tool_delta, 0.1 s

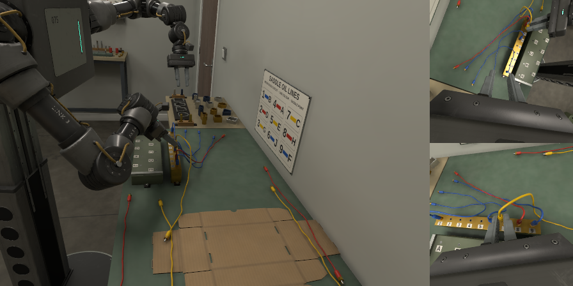R -116 474 939, 64 70 31, 45 0 -89, 11. L -111 312 1182, 15 91 -38, -93 1 -36, 27. Base. Camera 1496, 4 44 90, 100 -9 0

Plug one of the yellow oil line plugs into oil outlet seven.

R487502515501499500489 L500500500 B500500500
